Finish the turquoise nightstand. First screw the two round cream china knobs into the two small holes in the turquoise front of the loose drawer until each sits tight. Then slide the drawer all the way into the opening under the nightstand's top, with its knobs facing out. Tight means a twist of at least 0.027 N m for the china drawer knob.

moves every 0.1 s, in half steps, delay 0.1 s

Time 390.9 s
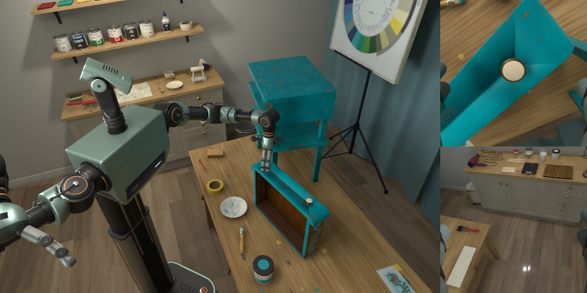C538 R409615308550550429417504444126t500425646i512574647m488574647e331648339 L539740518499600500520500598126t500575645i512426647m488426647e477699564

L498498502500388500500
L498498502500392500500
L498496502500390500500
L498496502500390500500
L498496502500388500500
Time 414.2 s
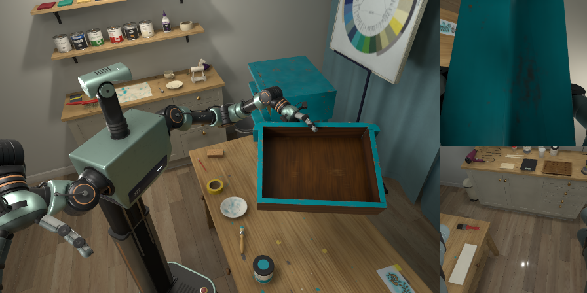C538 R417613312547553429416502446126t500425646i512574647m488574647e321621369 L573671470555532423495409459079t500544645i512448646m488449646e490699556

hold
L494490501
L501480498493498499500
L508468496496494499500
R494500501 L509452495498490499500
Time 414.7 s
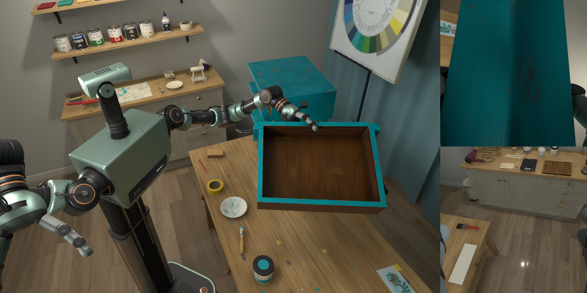C538 R416613312547553429416502446126t500425646i512574647m488574647e321621369 L573669471556532423496409459079t500544645i512448646m488448646e490699555

L509442495498488499500
L508428496498484499500
L509416502500482500500
L511402509500478500500
L512392514497474500500
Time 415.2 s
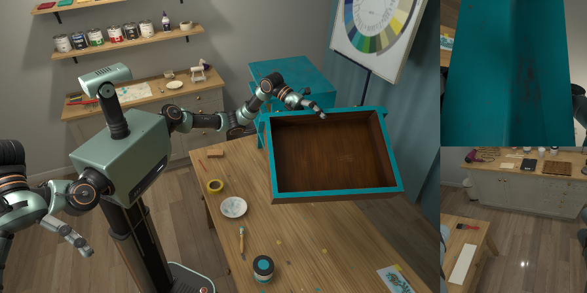C538 R417613312546553429416502446126t500425646i512574647m488574647e321620369 L578654471565537434501412453079t500544645i512448646m488448646e500698539

L511386521496472499500
L509388527494472498500
L504390534494472498500
L501390538491470498500
L497394543490470497500
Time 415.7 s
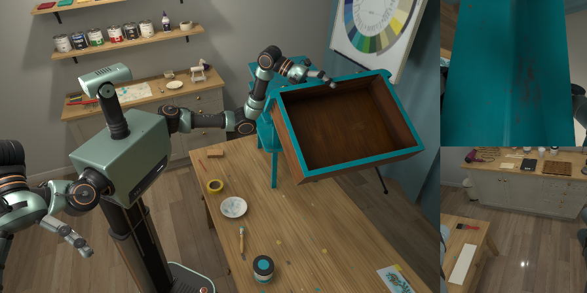C538 R417613312546553429416502446126t500425646i512574647m488574647e321621369 L582628477579539452514413452079t500544645i512448646m488448646e511682519

L495394549486470495500
L490396553488472493500
L484398556488472493500
L480402558486470492500
L478406561485470491500
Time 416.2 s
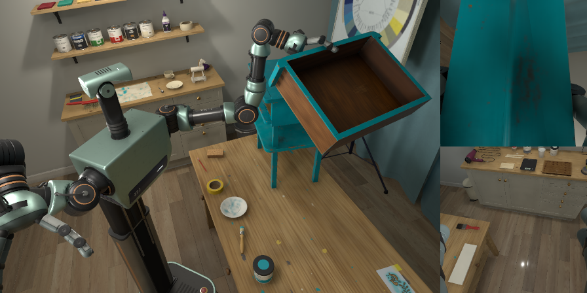C538 R417613312546553429416502446126t500425646i512574647m488574647e321621369 L582604491589536472524411461079t500544645i512448646m488448646e513662509

L474406563485472491500
L470410565486472489500
L462416565485472486500
L457416568485472486500
L453418570485474486500
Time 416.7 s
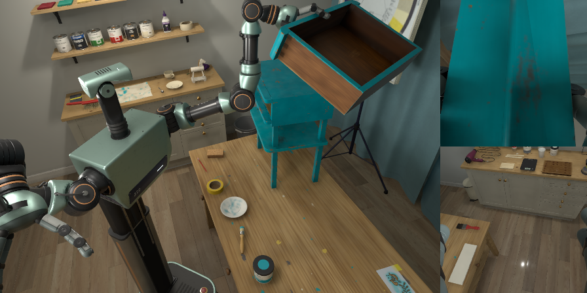C538 R417613312547553429416502446126t500425646i512574647m488574647e321621369 L577583508595530493528407475079t500544645i512448646m488448646e510645506

L450424568487474485500
L444428568488474483500
L441434566489476484500
L436436567489476484500
L434440565489476484500
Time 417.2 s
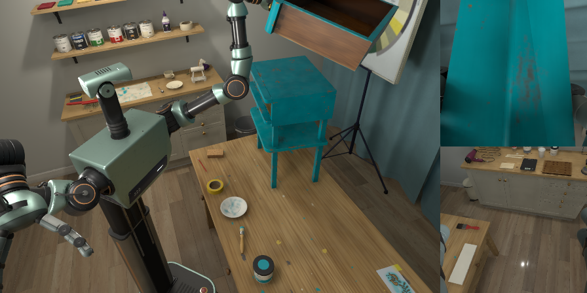C538 R417613312547553429416502446126t500425646i512574647m488574647e321621369 L565566526596523513525404487079t500544645i512448646m488448646e505632507

L430444564491476483500
L425448564491478483500
L424452562492480484500
L422456561492480484500
L418460560494480482500t500477497m500534497
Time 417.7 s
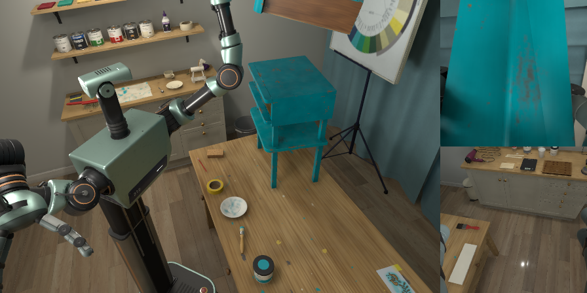C538 R417613312547553429416502446126t500425646i512574647m488574647e321620369 L548555544593517531519402496079t500544645i512448646m488448646e500622509

L415462558495480484500
L411466555495482484500
L410468554497484485500
L407470554495484486500
L407474552495484486500
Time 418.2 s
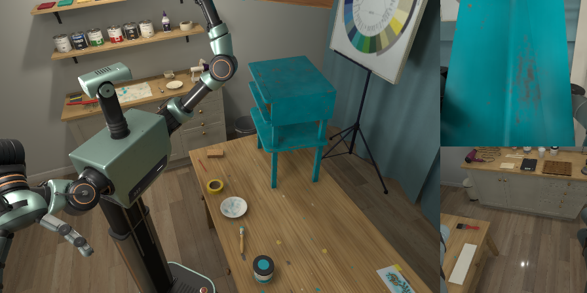C538 R417613312547553429416502446126t500425646i512574647m488574647e321620369 L526547560588511546513401500079t500544645i512448646m488448646e494615511

L404476549497484485500
L404480545498486486500
L406482543500488487500
L404484542500488487500
L402486541500488487500
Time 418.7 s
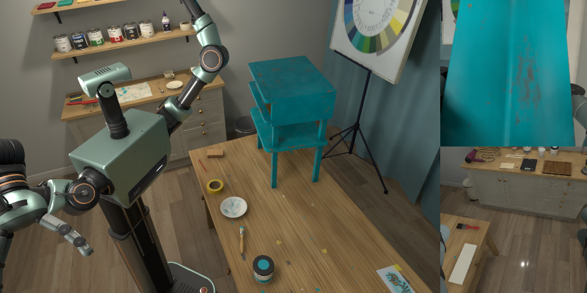C538 R416613312547553429416502446126t500425646i512574647m488574647e321620369 L503544574582508557508400502079t500544645i512448646m488448646e486607514

L397488541499488489500
L399490538499488489500
L398492537499488489500
L399494535500490490500
L399496535500490490500
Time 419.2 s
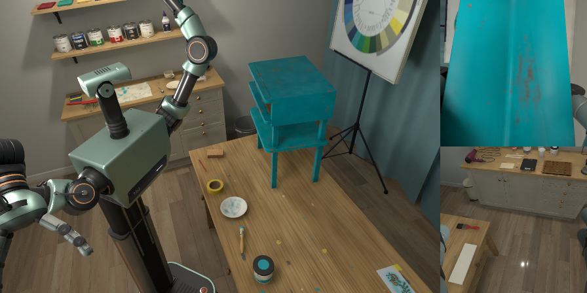C538 R416613312547553429416502446126t500425646i512574647m488574647e321620369 L477543585576507565506400504079t500544645i512448646m488448646e476599516

L410496528500492490500
L420496524500494490500
L437496517502496491500
L446496514502496491500
R498500496 L461494508502496491500
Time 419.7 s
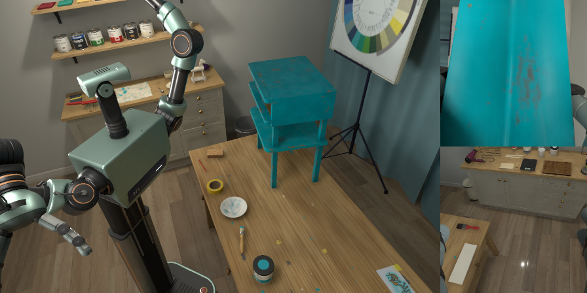C538 R416613312547553429416502446126t500425646i512574647m488574647e321620369 L456544593572507569505400504079t500544645i512448646m488448646e464593518

L474494505
L486494499
L494494498503500487500
L498494496504500485500
L498494496505500486500
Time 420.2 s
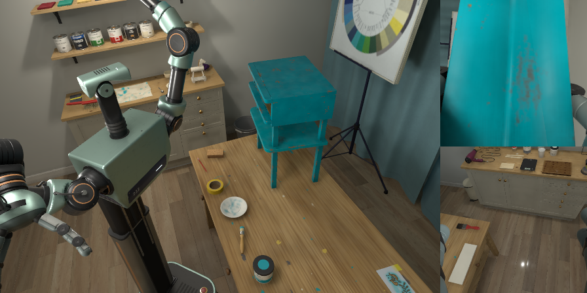C538 R416613312547553429416502446126t500425646i512574647m488574647e321620369 L452544595571505571504400503079t500544645i512448646m488448646e460591518

L498494496504500488500
L497494498504500488500
hold
hold
hold
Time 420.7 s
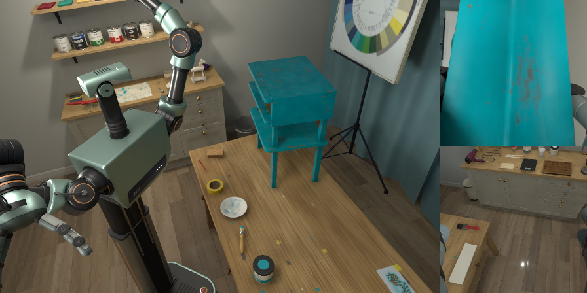C538 R416613312547553429416502446126t500425646i512574647m488574647e321620369 L452544595571501571501400500079t500544645i512448646m488448646e462592518

hold
L496494495
L496494492
hold
hold
hold
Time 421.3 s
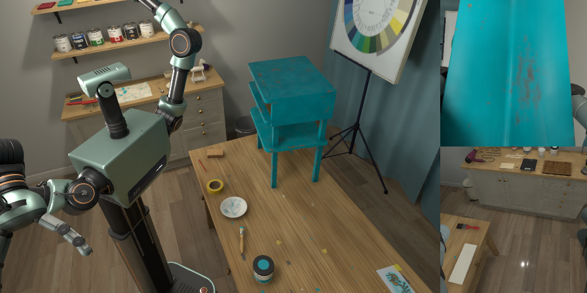C538 R416613312547553429416502446126t500425646i512574647m488574647e321620369 L452544594571501571501400501079t500544645i512448646m488448646e462592518

L497494498501500488500
R497502498
R497506498e500508500 L497500498e497506500
R497514498e500516500 L495508496e496514499
R497522498e499522502 L495516496502500491500e496522499
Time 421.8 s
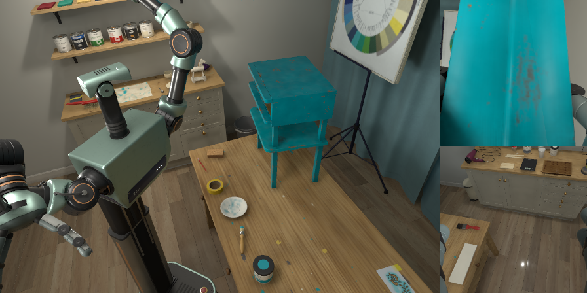C538 R416613312547553429416502446126t500425646i512574647m488574647e321621369 L452545594571501571500400500079t500544645i512448646m488448646e462593518

R497528498e500528500 L495522496e498528499
R497534498e500534500 L497528498e498534499
R497542498e500542497 L497534498e500540500
R497548498e499550494 L497542498e503544500
R497554498e499556489 L498548496e506546499
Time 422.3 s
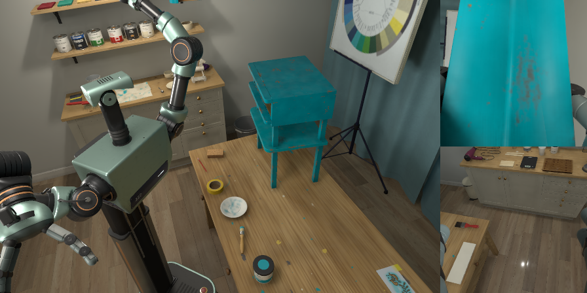C538 R416622312547553429416502446126t500425646i512574647m488574647e321629369 L452553594571501570501400500079t500544645i512448646m488448646e462601518

R496554495e499556489 L498548496e506546499
R496550495e499550494 L496544495e503546500
R497546498e500546497 L496540495e501544498
R496546499e500544500 L495540496e501544498
R497544498e500544500 L497538498e498544499
